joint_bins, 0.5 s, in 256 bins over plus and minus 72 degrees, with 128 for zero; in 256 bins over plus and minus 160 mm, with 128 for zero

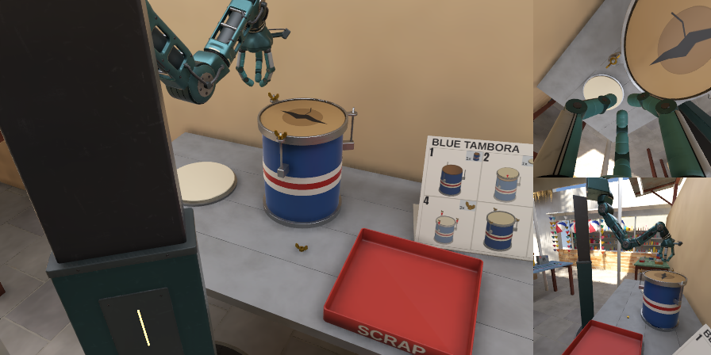R joints 46 31 95 18 -89 159, 451 -335 384, 2 2 -100, -94 33 -1, 20, tips 0 -18 153, 16 9 152, -16 9 152. Torso joints 827. Base. Camera -713 -144 831, 82 -14 -55, -20 -98 -4

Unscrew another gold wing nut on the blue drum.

129 127 129 129 127 128 35 128 128 128 128 128 128 128 128 128 128 128 128 128
